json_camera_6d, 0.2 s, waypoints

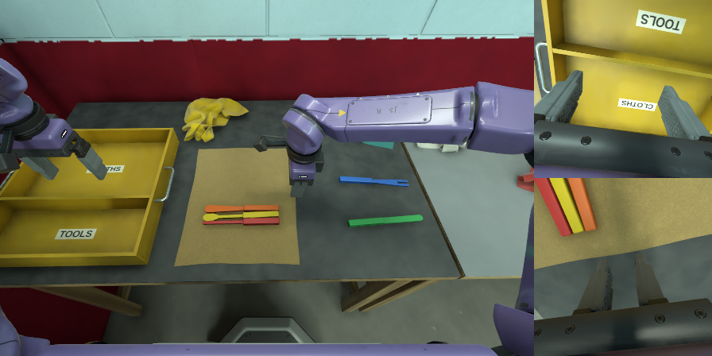R 72 20 608, -1 58 82, 2 -82 58, 30. L -397 -14 513, 0 58 81, -100 0 0, 94. Base. Head 0 54. Camera 568, 0 -58 -81
{"right": {"position": [0.072, 0.020, 0.608], "rotation": [-1.000, -0.022, 0.006, 0.022, -0.815, 0.579], "gripper": 0.030}, "left": {"position": [-0.397, -0.014, 0.513], "rotation": [0.000, 0.814, -0.581, -1.000, 0.001, 0.001], "gripper": 0.094}, "base": [0.000, 0.000, 0.000], "head": [0.000, 0.951]}

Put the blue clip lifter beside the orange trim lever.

{"right": {"position": [0.142, 0.004, 0.618], "rotation": [-0.999, -0.031, 0.024, 0.039, -0.815, 0.578], "gripper": 0.030}, "left": {"position": [-0.397, -0.014, 0.513], "rotation": [0.000, 0.814, -0.581, -1.000, 0.000, 0.000], "gripper": 0.094}, "base": [0.000, 0.000, 0.000], "head": [-0.003, 0.949]}
